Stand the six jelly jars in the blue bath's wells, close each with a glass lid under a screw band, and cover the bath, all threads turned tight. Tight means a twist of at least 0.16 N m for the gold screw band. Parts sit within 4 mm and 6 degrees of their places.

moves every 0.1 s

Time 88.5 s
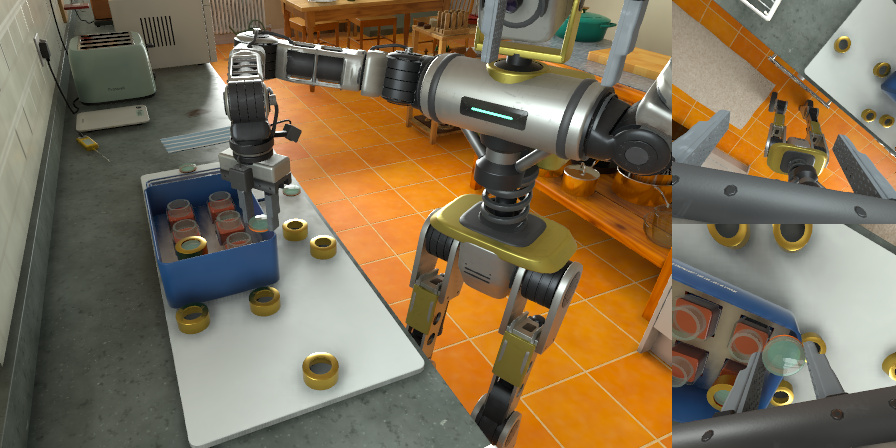C533 R465618434501600500588499453042e461566506 L553536374500600500425500567110e618508390

R453501521500480501500
R453501521500480500500
R453502521500480500500
R454503520500480501500
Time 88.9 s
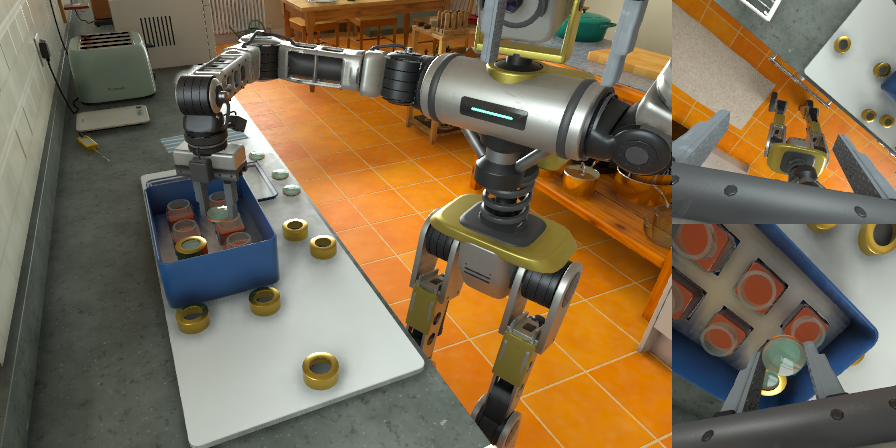C533 R445619442501600500598499480042e462568513 L553536374500600500425500567110e618508390

R456504519500480501500
R462505517500482500500
R472507513500485500500e500499500
R484507507500490501500
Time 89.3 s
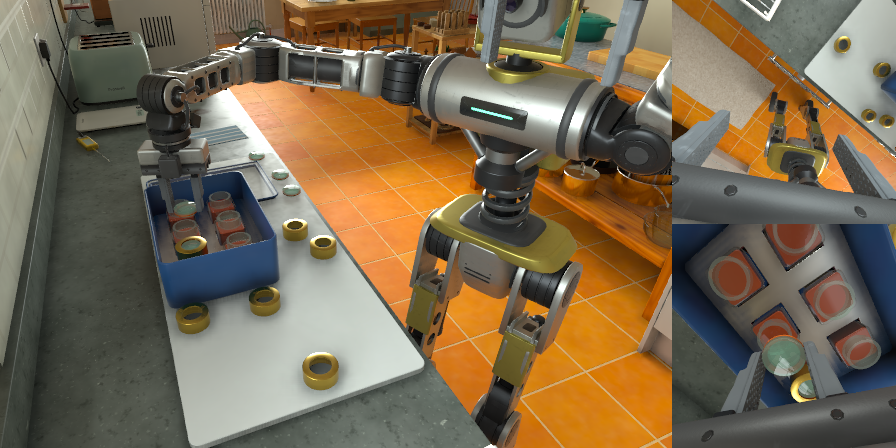C533 R429621450501600500600499506042e462569514 L553536374500600500425500567110e618508390

R493503502
hold
hold
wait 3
R501500499
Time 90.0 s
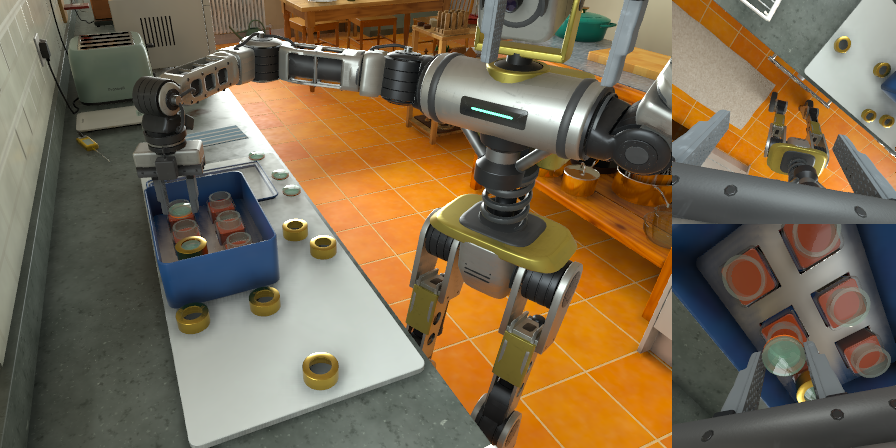C533 R428622450500600500600500509042e462569514 L553536374500600500425500567110e618508390

hold
hold
hold
R500509500
R500517500
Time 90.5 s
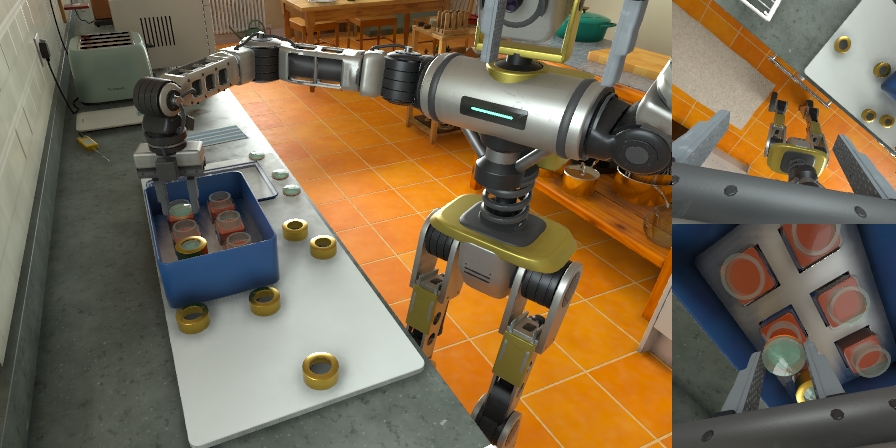C533 R428623450500600500600500509042e462569514 L553536374500600500425500567110e618508390

R500517500
R500512500
R500508500
R500506500
